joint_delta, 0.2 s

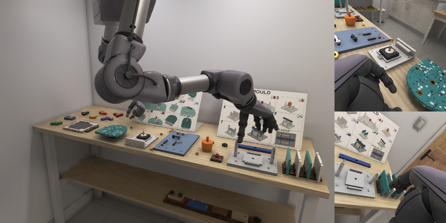R joints -28 25 122 24 -47 -3, 359 -321 221, 13 4 -99, 96 26 14, 96, tips 15 -12 123, 26 105 124, 5 106 125, -16 106 122, -40 102 103. L joints -14 37 68 78 -92 -74, 116 427 77, -64 -17 -75, -40 91 14, 13, tips 15 -27 124, 22 -66 125, 5 -43 74, -11 -40 66, -27 -38 60. Torso joints 790. Base. Camera -177 -902 511, 36 89 -28, 93 -37 2

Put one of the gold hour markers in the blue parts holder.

R500500500499500500500t500500500r500500500l500500500 L477522482577562526500t500500500i500500501m500500500r500500500l500500500 B500500500
